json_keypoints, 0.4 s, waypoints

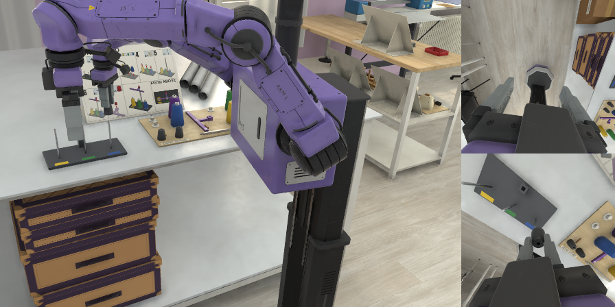R 455 -526 1068, -1 0 -100, -52 -85 0, 24. L 555 115 1288, 0 0 -100, 0 -100 0, 94. Base. Camera 532 1013 1689, -29 -83 -48, -95 31 4
{"right": {"points": [455.5, -526.2, 1188.2, 466.5, -507.1, 1068.2, 443.2, -545.0, 1068.2]}, "left": {"points": [554.5, 115.1, 1407.9, 554.6, 58.0, 1288.0, 554.6, 172.0, 1287.9]}, "base": [0.0, 0.0, 0.000]}

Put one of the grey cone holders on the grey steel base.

{"right": {"points": [545.6, -502.5, 1170.7, 550.3, -493.7, 1050.7, 540.5, -511.1, 1050.7]}, "left": {"points": [554.8, 114.3, 1407.7, 554.8, 57.2, 1287.8, 554.8, 171.2, 1287.7]}}
